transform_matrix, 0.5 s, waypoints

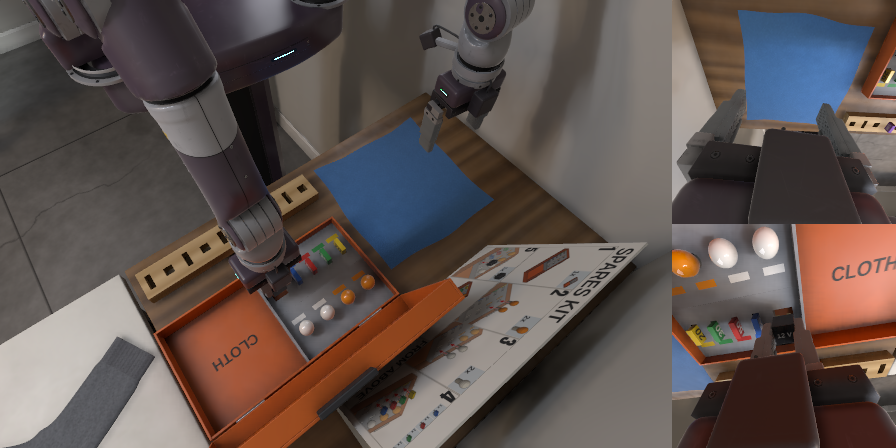R 444 -114 70, 0 0 -100, 13 -99 0, 27. L 393 267 192, 0 0 -100, 0 -100 0, 94. Base. Camera 698 -140 710, -41 24 -88, 50 87 0
right matrix: 0.992 0.126 0.004 0.444 0.126 -0.992 0.001 -0.114 0.004 0.000 -1.000 0.070; gripper: 0.027
left matrix: 1.000 0.000 -0.002 0.393 0.000 -1.000 0.000 0.267 -0.002 0.000 -1.000 0.192; gripper: 0.094
base: 0.000 0.000 0.000

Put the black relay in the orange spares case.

right matrix: 0.992 0.126 0.004 0.443 0.126 -0.992 0.001 -0.113 0.004 -0.001 -1.000 0.058; gripper: 0.017
left matrix: 1.000 0.000 -0.001 0.393 0.000 -1.000 0.000 0.267 -0.001 0.000 -1.000 0.192
